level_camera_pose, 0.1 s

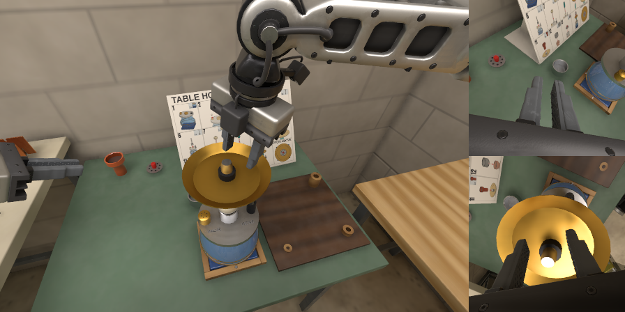R 10 249 276, -12 98 13, 75 17 -63, 46. L -313 294 282, 56 57 61, 73 1 -68, 13. Base. Head 0 43. Camera 560, 0 68 73, 100 0 0
R503562319488598513575517437046 L422574320556557561573501432013 B500500500 E500500

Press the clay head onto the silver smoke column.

R512558325479595521587528459046 L416581330552556564577501436053 E499500
